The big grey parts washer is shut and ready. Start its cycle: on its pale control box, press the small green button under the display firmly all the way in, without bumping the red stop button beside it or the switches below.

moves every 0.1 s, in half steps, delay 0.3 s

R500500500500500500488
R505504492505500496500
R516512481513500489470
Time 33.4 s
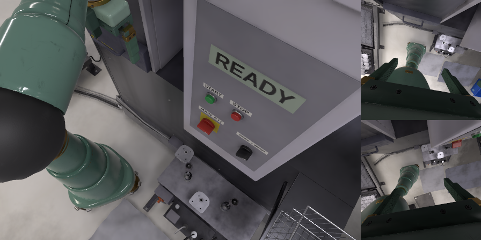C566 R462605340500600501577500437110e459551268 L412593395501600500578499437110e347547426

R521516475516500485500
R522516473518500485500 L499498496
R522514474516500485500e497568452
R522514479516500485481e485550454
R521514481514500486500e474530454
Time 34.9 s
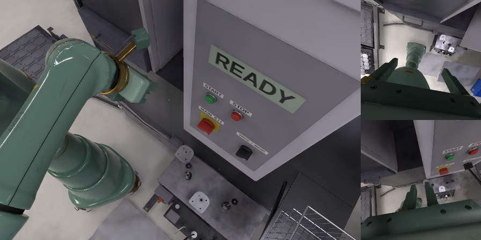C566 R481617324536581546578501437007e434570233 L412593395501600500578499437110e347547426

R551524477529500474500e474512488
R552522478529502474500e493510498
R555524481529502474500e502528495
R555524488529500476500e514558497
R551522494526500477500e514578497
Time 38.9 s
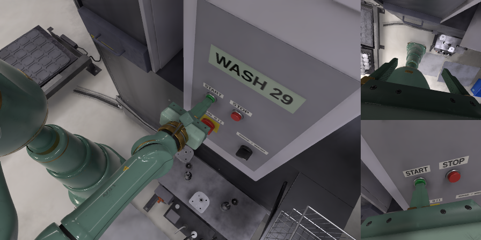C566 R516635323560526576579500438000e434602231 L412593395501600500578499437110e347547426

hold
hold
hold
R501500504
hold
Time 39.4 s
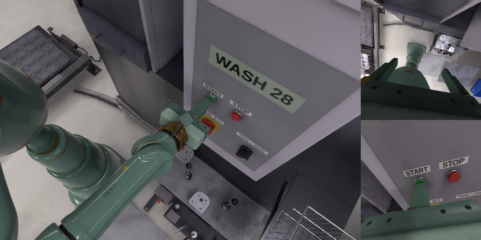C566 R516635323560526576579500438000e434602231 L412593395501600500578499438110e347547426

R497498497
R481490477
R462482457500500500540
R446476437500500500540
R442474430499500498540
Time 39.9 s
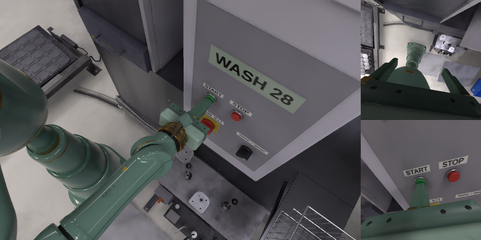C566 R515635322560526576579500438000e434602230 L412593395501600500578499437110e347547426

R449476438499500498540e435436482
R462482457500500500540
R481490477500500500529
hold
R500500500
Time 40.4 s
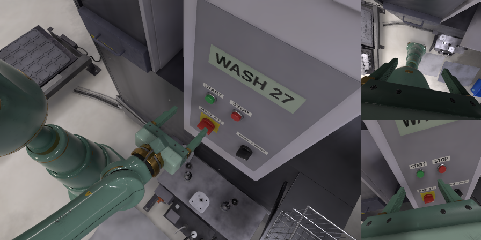C566 R502629307560526575578500438094e419585224 L411593394501600500578499437110e347547426

hold
hold
hold
hold
R497500499
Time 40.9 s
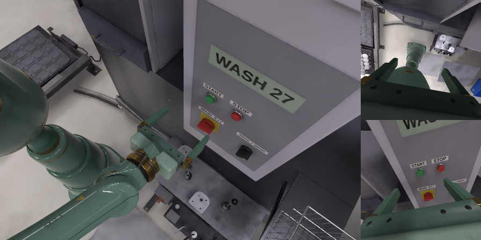C566 R501629305560526575578500438110e416582224 L412593395501600500578499437110e347547426

hold
hold
hold
hold
hold
hold
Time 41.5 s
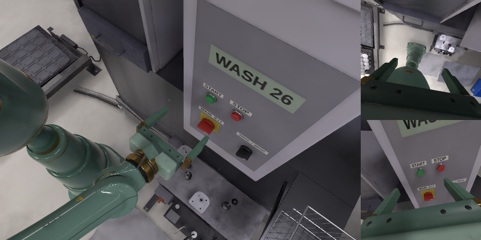C566 R500629305560526575578500438110e415582224 L412593395501600500578499437110e347547426

hold
R500498500
hold
hold
hold
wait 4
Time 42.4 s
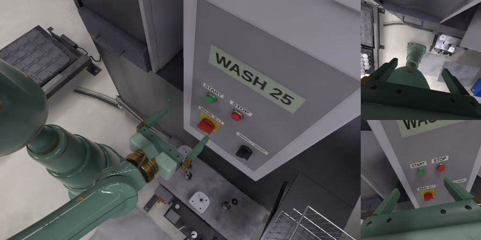C566 R501629305560526575578500438110e415582224 L412593395501600500578499437110e347547426

hold
hold
hold
hold
hold
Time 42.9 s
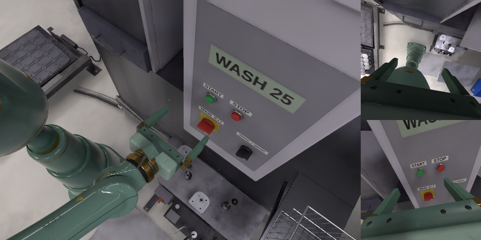C566 R501629305560526575578500438110e415582224 L412593395501600500578499437110e347547426

done
